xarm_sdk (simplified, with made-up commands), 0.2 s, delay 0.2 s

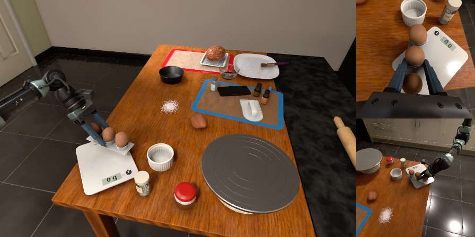R 476 83 67, 35 -47 -81, -80 -59 0, 40. Camera 399 -504 606, 41 65 -64, 85 -53 0
arm.set_servo_cartesian([475.6, 83.5, 66.5, -179.7, -35.8, -53.7])
arm.set_gripper_position(422)

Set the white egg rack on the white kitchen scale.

arm.set_servo_cartesian([442.1, 60.1, 53.1, -179.8, -35.9, -58.6])
arm.set_gripper_position(363)
